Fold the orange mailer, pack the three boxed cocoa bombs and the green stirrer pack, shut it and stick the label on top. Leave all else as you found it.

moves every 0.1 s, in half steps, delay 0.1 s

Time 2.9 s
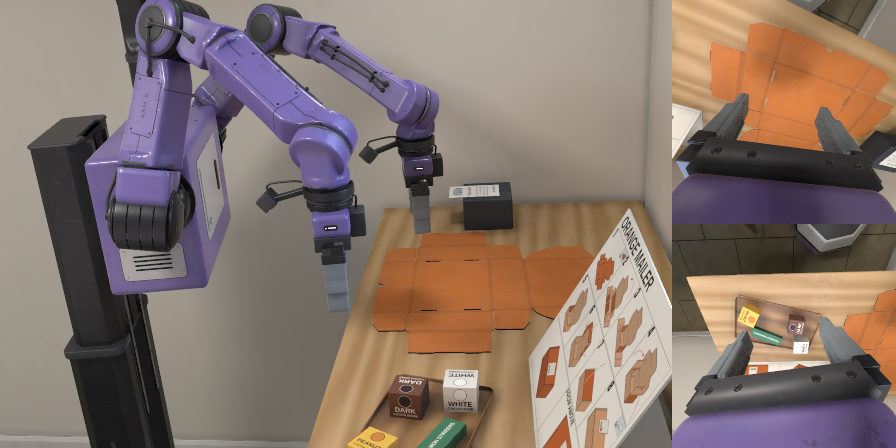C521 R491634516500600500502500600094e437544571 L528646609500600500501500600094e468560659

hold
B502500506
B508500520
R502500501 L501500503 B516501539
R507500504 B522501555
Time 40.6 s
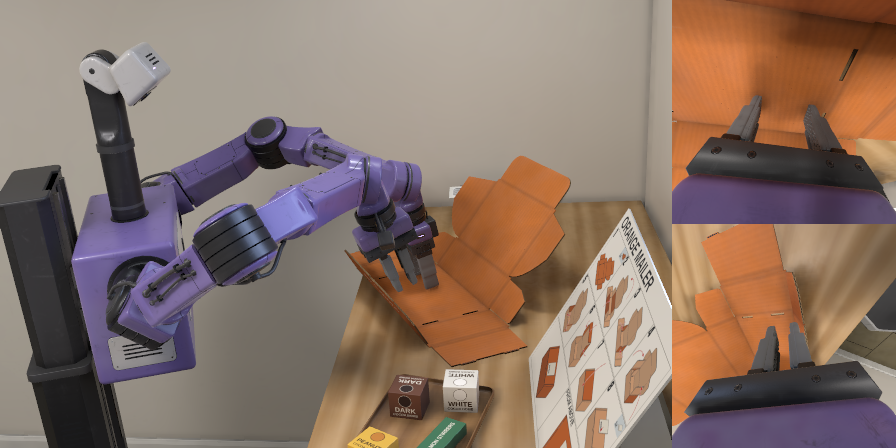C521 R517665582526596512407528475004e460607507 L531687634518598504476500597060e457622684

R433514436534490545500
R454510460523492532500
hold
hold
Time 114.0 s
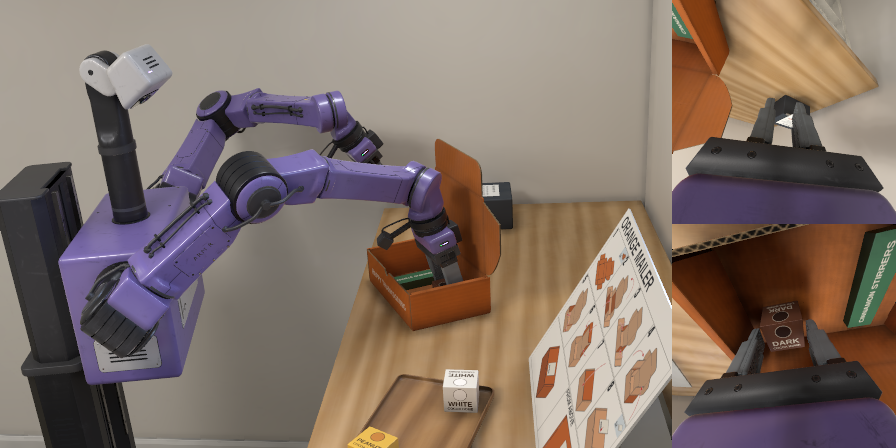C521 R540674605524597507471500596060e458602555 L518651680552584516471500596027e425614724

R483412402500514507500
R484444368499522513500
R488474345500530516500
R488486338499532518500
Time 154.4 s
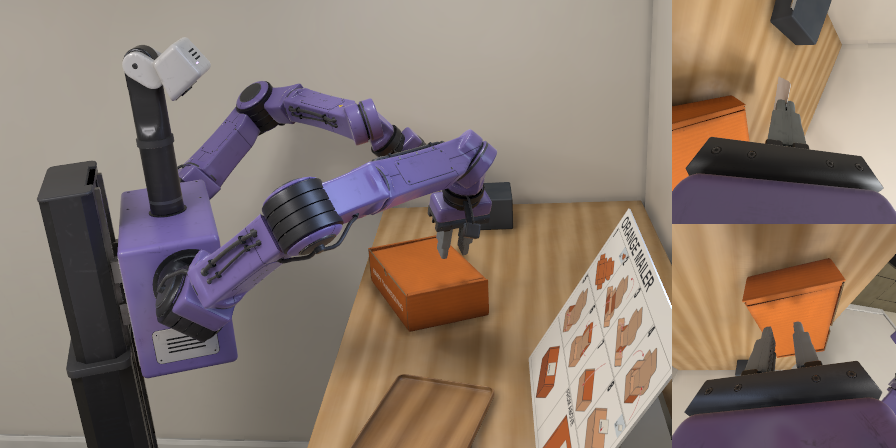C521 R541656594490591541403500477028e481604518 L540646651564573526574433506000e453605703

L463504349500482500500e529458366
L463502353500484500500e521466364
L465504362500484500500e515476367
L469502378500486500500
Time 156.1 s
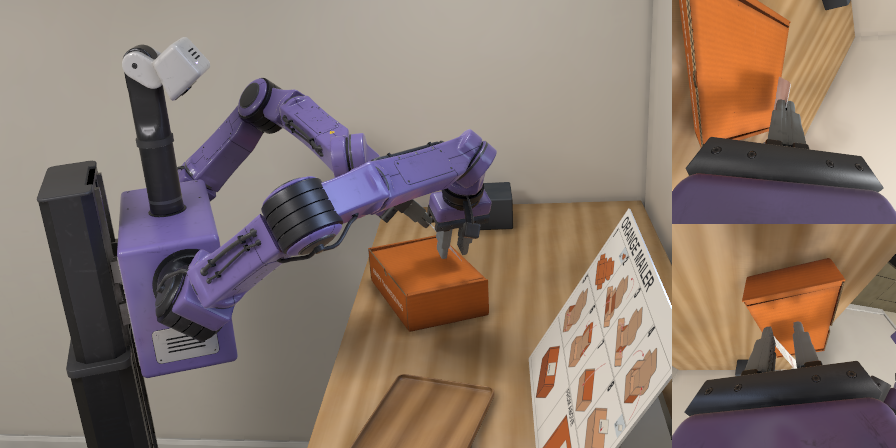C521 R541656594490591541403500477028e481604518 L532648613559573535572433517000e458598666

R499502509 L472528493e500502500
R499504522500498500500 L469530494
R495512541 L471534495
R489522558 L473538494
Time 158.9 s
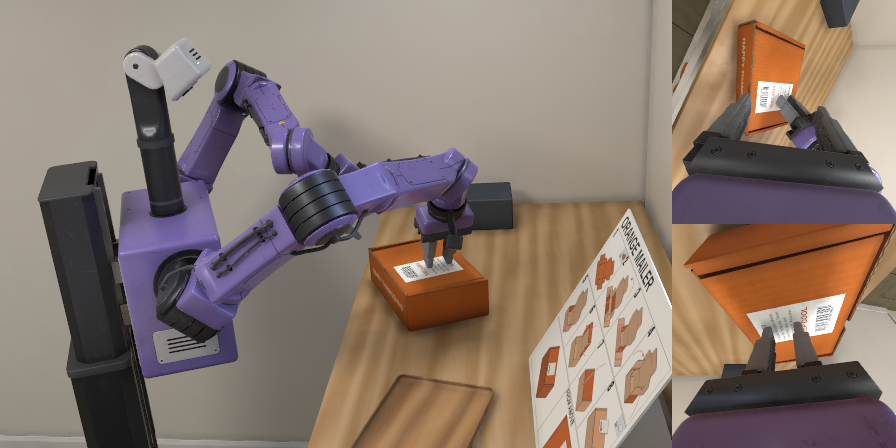C521 R535667612490591541403500476028e486604527 L507639612559573535572433517094e445587670

R459516488 L482446519
R476522493
R492520498
R497516501
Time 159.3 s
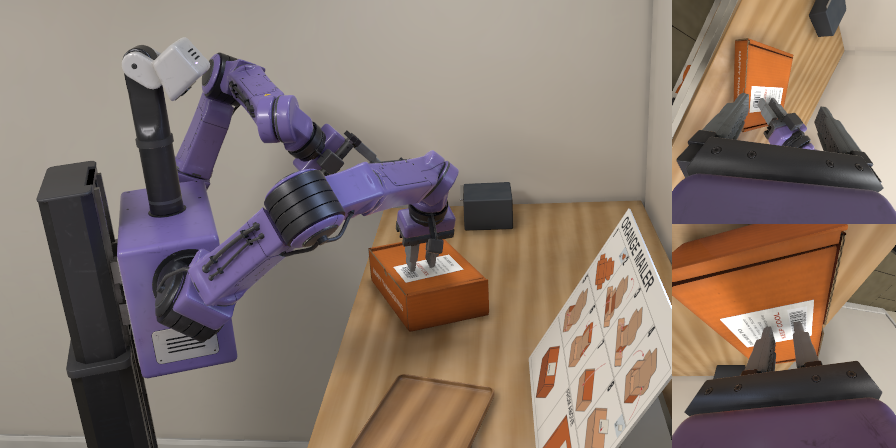C521 R527668610490591541403500476028e482603522 L503628615559573536572433518094e440584674

hold
hold
hold
hold
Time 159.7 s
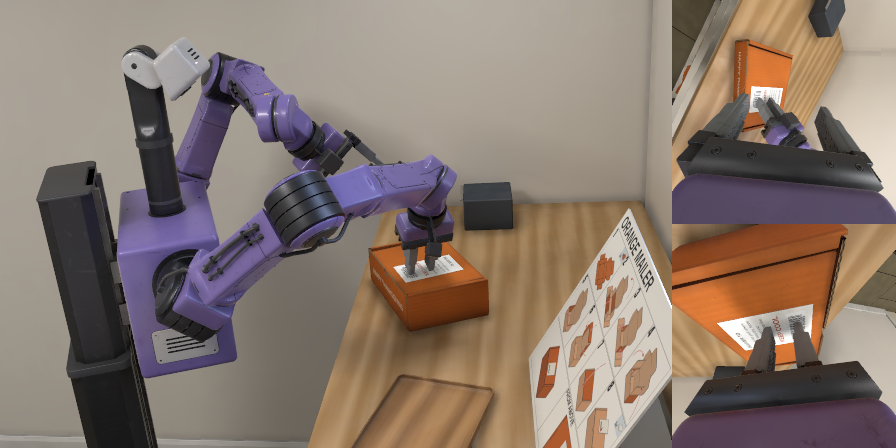C521 R527669610490590541403501476028e482603522 L503628616559572536572433518094e440584674

L502500501
hold
L503500502
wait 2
R499470497
R500428493499500502522
R499386474
R498366452500500500540
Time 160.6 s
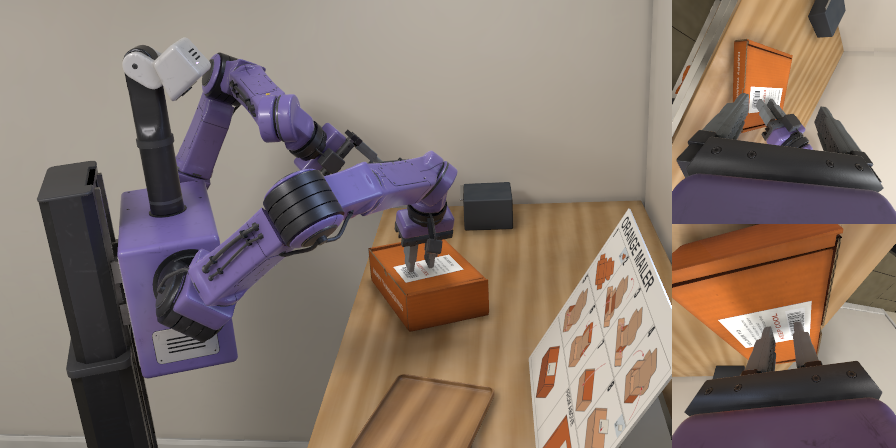C521 R527666609490591541403500476028e481602522 L503628616559573536572433518094e440584674

R495366432500500500540
R496374424500500500540
R497390426500500500540
R497410438
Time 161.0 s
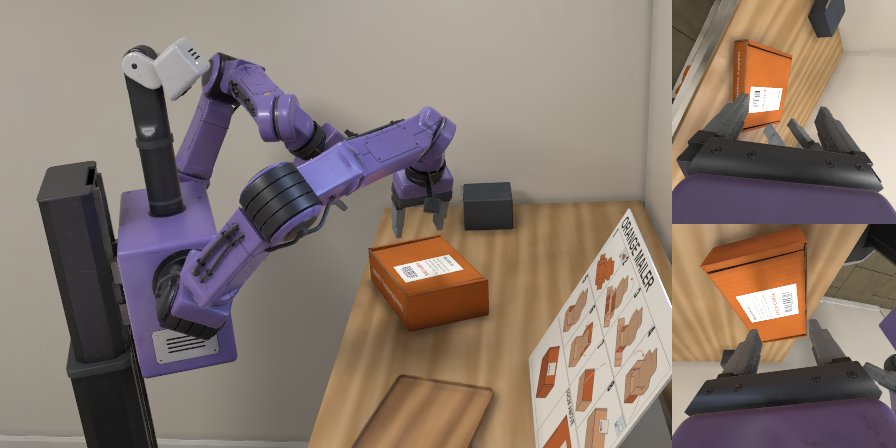C521 R526641598490590541403500477082e472597516 L503628616559573536572433518094e440584674

R498442460
hold
R501492494
hold
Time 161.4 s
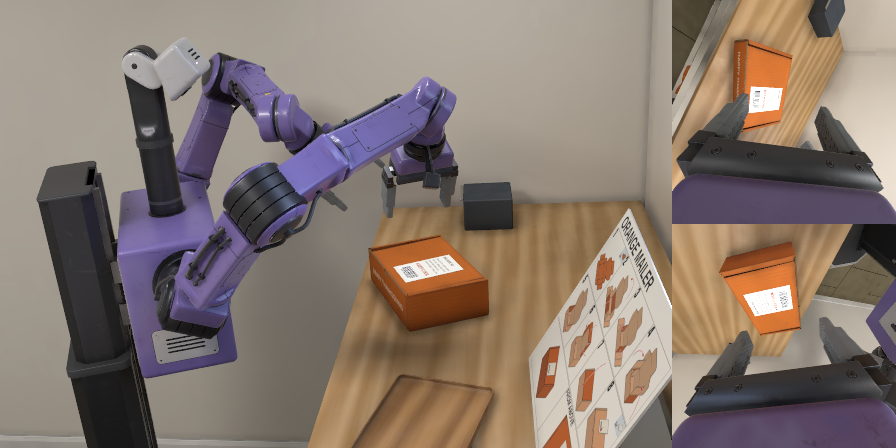C521 R526632592490590542403500477094e470597514 L503628616559572536572433518094e440584674

hold
hold
hold
hold
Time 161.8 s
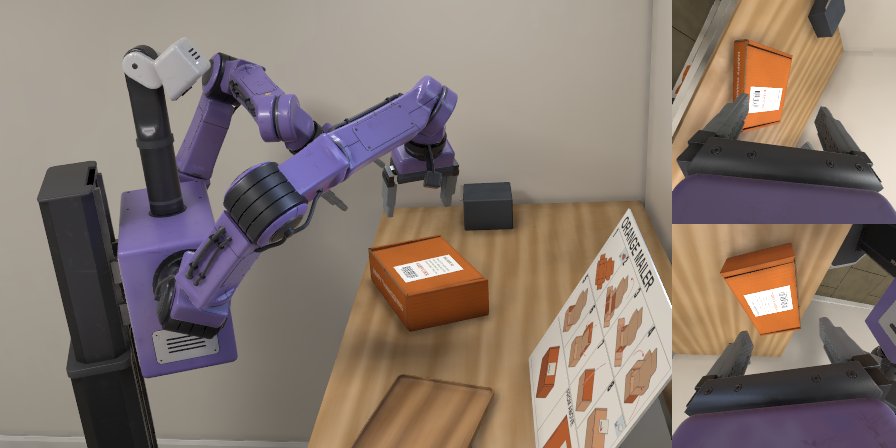C521 R526632592490591541403500477094e470596514 L503628616559573536572433518094e440584674

hold
hold
hold
hold
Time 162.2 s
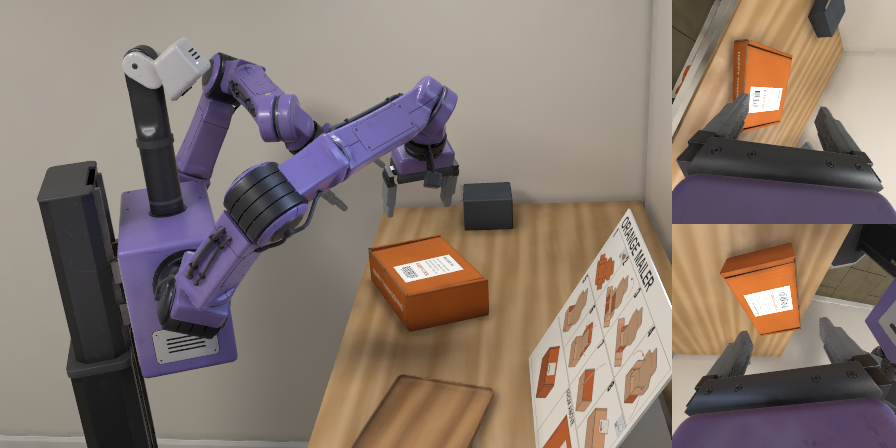C521 R526632592490591541403500477094e470596514 L503628616559573536572433518094e440584674

done
